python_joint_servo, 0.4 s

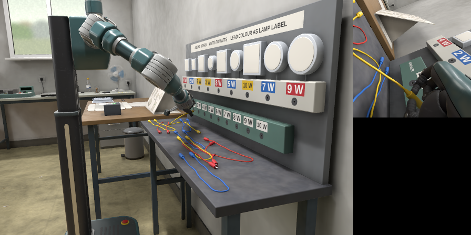R joints 52 41 -93 96 32 9 -8, 511 58 859, 54 46 -70, -7 86 51, 1, tips 17 35 106, 18 57 107, 6 46 63, -10 43 55, -22 42 51. Torso joints 752. Base. Camera 125 -1269 1085, 22 96 -18, 97 -23 -3
arm.servo_j([0.913, 0.713, -1.616, 1.671, 0.559, 0.149, -0.136])
arm.gripper.move(0.001)
arm.move_thumb(0.017, 0.035, 0.106)
arm.move_index(0.018, 0.057, 0.107)
arm.move_middle(0.006, 0.046, 0.063)
arm.move_ring(-0.010, 0.043, 0.055)
arm.move_little(-0.022, 0.042, 0.051)
torso.move(0.752)
base.move(0.000, 0.000, 0.000)

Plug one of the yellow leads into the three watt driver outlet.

arm.servo_j([0.904, 0.644, -1.632, 1.540, 0.517, 0.265, -0.156])
arm.gripper.move(0.000)
arm.move_thumb(0.019, 0.046, 0.100)
arm.move_index(0.020, 0.047, 0.102)
arm.move_little(-0.021, 0.042, 0.051)
